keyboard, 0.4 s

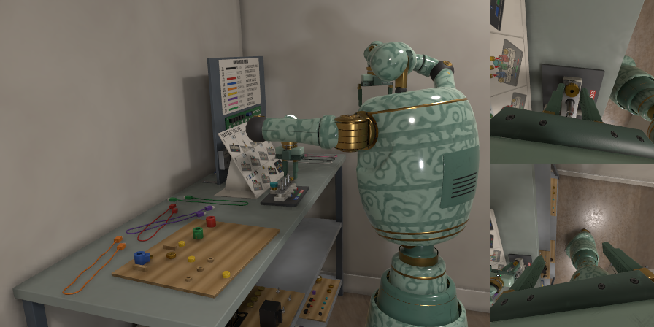R 538 205 1818, 0 100 0, 100 0 -5, 110. L 160 470 1702, 0 100 1, 88 0 -47, 31. Base. Camera 537, -1 23 97, 100 6 0

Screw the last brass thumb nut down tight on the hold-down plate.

L> a1 r21 s2
